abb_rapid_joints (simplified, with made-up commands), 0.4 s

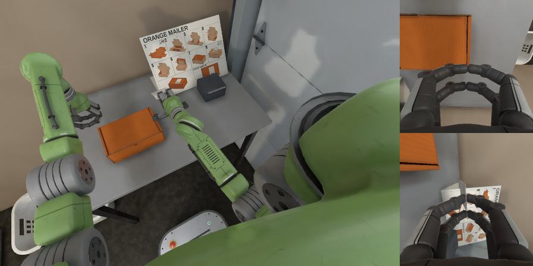R joints -9 -35 59 75 -8 -32 25, 628 -146 965, 95 1 -31, 31 0 95, 0, tips 18 -5 145, 18 6 145, -18 6 146, -18 -4 146. L joints -4 28 48 33 55 -141 -31, 632 155 972, 0 0 -100, -1 100 0, 0, tips 19 8 130, 18 -5 130, -18 -7 130, -18 7 130. Torso joints 723. Base. Camera 93 -32 1553, 45 -24 -86, -47 -88 0
T_ROB_R: MoveAbsJ [-8.8,-35.3,58.9,75.3,-8.0,-32.2,25.1], v10, fine, tool0;
T_ROB_R: g_MoveTo 0.0;
T_ROB_R: Set_thumb [18.3,-5.3,145.2];
T_ROB_R: Set_index [18.4,5.6,145.3];
T_ROB_R: Set_middle [-18.4,6.3,146.0];
T_ROB_R: Set_ring [-18.4,-4.4,146.3];
T_ROB_L: MoveAbsJ [-4.4,28.1,48.2,33.3,54.7,-140.8,-30.6], v10, fine, tool0;
T_ROB_L: g_MoveTo 0.0;
T_ROB_L: Set_thumb [18.8,8.0,130.2];
T_ROB_L: Set_index [18.4,-5.0,129.9];
T_ROB_L: Set_middle [-18.4,-6.8,129.8];
T_ROB_L: Set_ring [-18.4,6.7,129.6];
Set_torso [723.0];
Set_base [0.0,0.0,0.0];

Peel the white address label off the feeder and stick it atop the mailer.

T_ROB_R: MoveAbsJ [-29.5,-29.6,47.7,80.7,-41.4,-41.7,64.2], v300, fine, tool0;
T_ROB_R: Set_thumb [18.3,7.7,138.0];
T_ROB_R: Set_index [18.4,-14.7,133.9];
T_ROB_R: Set_middle [-18.4,-16.5,133.0];
T_ROB_R: Set_ring [-18.4,19.3,132.6];
T_ROB_L: MoveAbsJ [-4.4,28.1,48.2,33.4,54.7,-140.8,-30.6], v10, fine, tool0;
T_ROB_L: g_MoveTo 0.4;
T_ROB_L: Set_thumb [18.8,6.9,129.5];
T_ROB_L: Set_index [18.4,-2.7,128.4];
T_ROB_L: Set_middle [-18.4,-5.5,128.9];
T_ROB_L: Set_ring [-18.4,5.4,128.8];
Set_base [0.1,0.0,0.0];
